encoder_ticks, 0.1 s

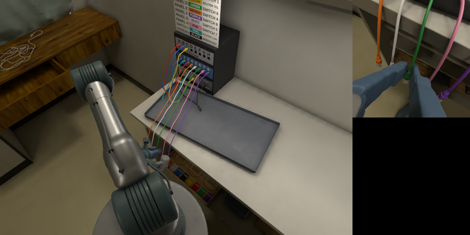R joints -71 72 127 -137 55 21, 292 345 682, 65 18 -74, 25 -97 -2, 10. Torso joints 221. Base. Camera -10 -210 1681, 40 49 -77, 70 -71 -9
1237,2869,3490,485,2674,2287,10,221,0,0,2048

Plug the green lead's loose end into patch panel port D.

1224,2858,3494,521,2671,2304,0,221,0,0,2048
